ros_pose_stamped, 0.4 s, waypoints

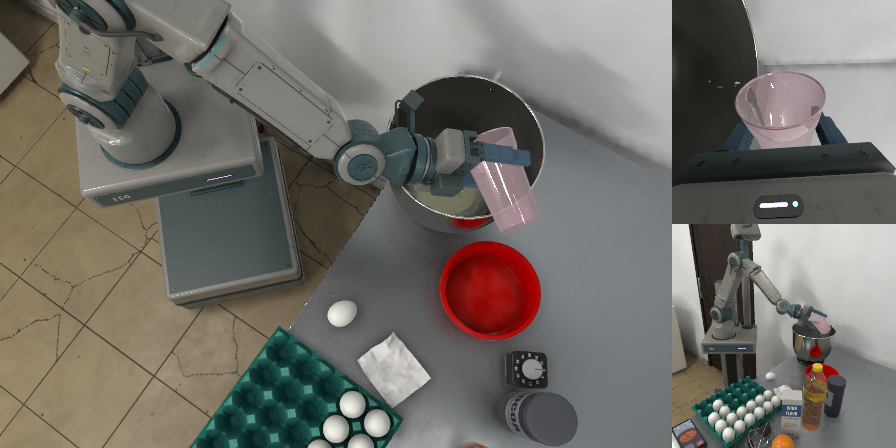R 373 588 284, 19 93 -30, 2 31 95, 71. Camera 623 313 1009, -29 3 -96, 21 98 -4
pose: {position: {x: 0.3734, y: 0.5881, z: 0.2840}, orientation: {x: 0.067, y: 0.805, z: 0.585, w: 0.072}}
gripper: {position: 0.0711}

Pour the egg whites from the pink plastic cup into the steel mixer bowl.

pose: {position: {x: 0.3820, y: 0.5842, z: 0.2882}, orientation: {x: 0.193, y: 0.785, z: 0.589, w: -0.021}}
gripper: {position: 0.0691}
